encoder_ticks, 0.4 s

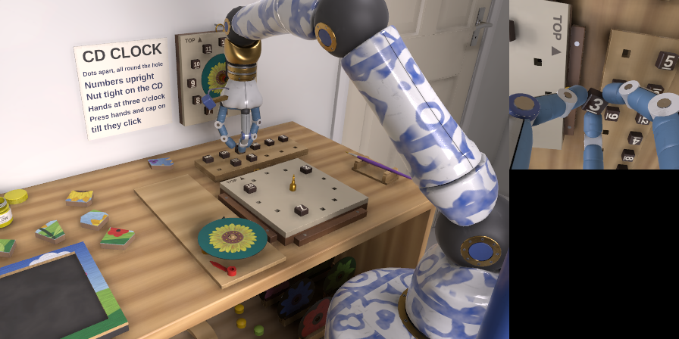R joints -33 35 -42 80 24 74 11, 573 54 89, 1 1 -100, 93 -37 0, 19, tips 0 -15 146, 16 8 146, -16 8 146. Torso joints 378. Base. Camera -166 559 489, 71 -53 -46, -58 -81 3
1673,2450,1565,2956,2327,2888,2168,19,0,-15,146,16,8,146,-16,8,146,378,0,0,2048

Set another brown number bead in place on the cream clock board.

1581,2356,1422,3144,2320,2833,2436,4,0,-14,145,11,7,144,-11,7,144,379,0,0,2048
